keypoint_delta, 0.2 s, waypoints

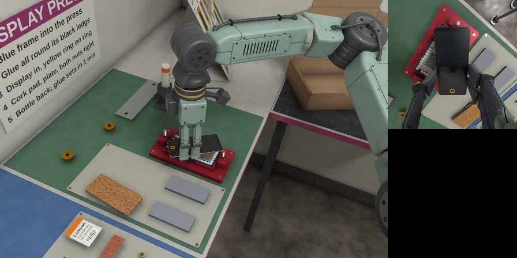R 20 573 553, 0 100 0, 21 0 -98, 56. Base. Camera 661, 4 69 72, 100 -6 0

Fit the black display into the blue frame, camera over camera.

R500506522525499498476501505
